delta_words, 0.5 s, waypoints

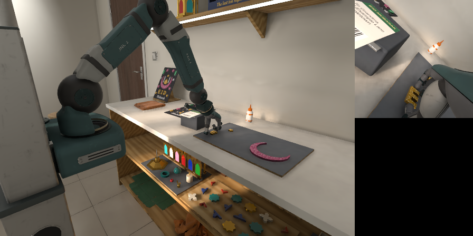R 169 370 856, 1 100 -3, 80 1 60, 24, tips 16 19 106, 16 74 108, 6 44 74. Base. Camera 379, -1 32 95, 100 2 0

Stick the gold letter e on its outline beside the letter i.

R down 3 close 6t501504500i501495500m500500500 B500500500
